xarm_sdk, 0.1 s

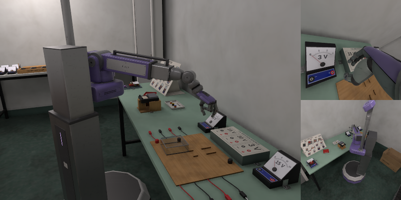R 297 -624 121, 1 1 -100, 24 -97 0, 32, tips 15 24 122, 23 71 123, 6 71 123, -8 31 78, -18 33 70. Base. Camera -777 -1274 606, 67 68 -31, 71 -71 -4
arm.set_servo_cartesian([297.3, -624.3, 120.9, -179.8, -0.7, 13.8])
arm.set_gripper_position(296)
arm.move_thumb(14.6, 23.8, 122.1)
arm.move_index(23.2, 71.2, 122.7)
arm.move_middle(5.9, 71.4, 122.8)
arm.move_ring(-8.5, 31.3, 78.2)
arm.move_little(-18.4, 32.6, 70.4)
base.move(0.0, 0.0, 0.0)

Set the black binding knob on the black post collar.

arm.set_servo_cartesian([251.3, -676.2, 110.1, -179.9, -0.3, 5.3])
arm.set_gripper_position(300)
arm.move_thumb(14.7, 23.5, 122.1)
arm.move_middle(5.9, 71.6, 122.8)
arm.move_ring(-8.5, 31.4, 77.3)
arm.move_little(-18.1, 32.8, 70.9)
